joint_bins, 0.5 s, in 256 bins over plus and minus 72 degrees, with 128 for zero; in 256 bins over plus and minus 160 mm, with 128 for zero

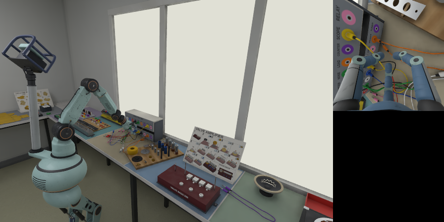R joints 21 26 118 -127 14 -36, 504 -262 128, 48 -42 -77, -60 49 -64, 24, tips 0 -20 147, 17 10 147, -17 10 147. Torso joints 284. Base. Camera -872 -1080 857, 89 33 -31, 35 -94 2

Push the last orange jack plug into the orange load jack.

129 132 126 125 127 132 42 128 128 128 128 128 128 128 128 128 128 128 128 128
